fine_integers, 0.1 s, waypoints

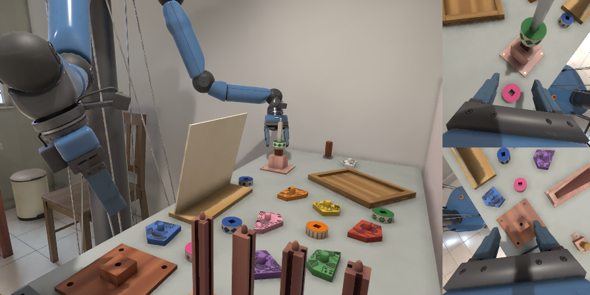R 483 -479 156, 16 33 -93, 90 -44 0, 70. L 506 351 77, 28 -51 -82, -87 -48 0, 69. Base. Camera 854 -765 346, -47 85 -24, 88 48 0
48342,-47857,15564,-24588,-15415,-4689,7000,50635,35052,7676,23524,-13856,7482,6920,0,0,0

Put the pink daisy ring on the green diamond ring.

48288,-47836,15536,-24588,-15416,-4688,7000,50115,36821,6676,23362,-14194,7354,6920,1,-1,0
